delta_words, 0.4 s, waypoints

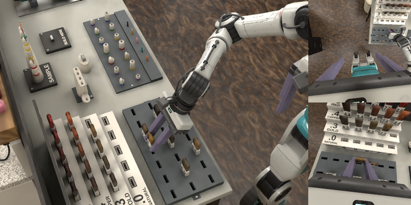R 5 1140 675, -46 86 -20, -40 0 92, 33. L 305 693 437, 0 100 0, -56 0 83, 128. Camera 1991, 1 81 59, 100 -1 0

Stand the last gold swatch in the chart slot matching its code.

R left 41 up 70 away 5 tipaway 0 close 10 L right 0
